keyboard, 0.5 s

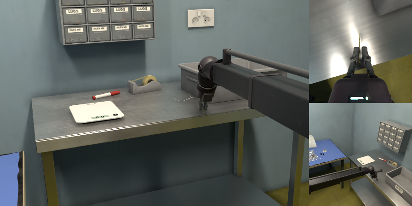R 170 376 1243, -4 86 51, 100 0 8, 6. Camera 1170, -1 28 96, 100 3 0

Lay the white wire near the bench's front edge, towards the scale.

> a28 r26 w39 i12 q1 j1 z16
